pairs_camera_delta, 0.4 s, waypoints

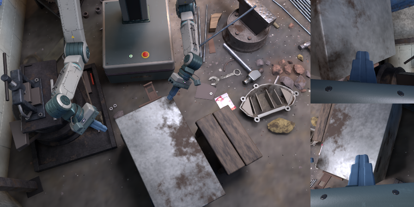R -210 100 1079, 64 44 63, -63 77 9, 0. L 74 -31 1325, -50 80 34, -70 -14 -70, 0. Camera 1703, -3 -34 -94

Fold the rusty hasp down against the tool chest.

R: position x=+0 y=+0 z=+0 | L: position x=-80 y=-27 z=+34 rotation rx=-0.7 ry=+4.2 rz=+6.5
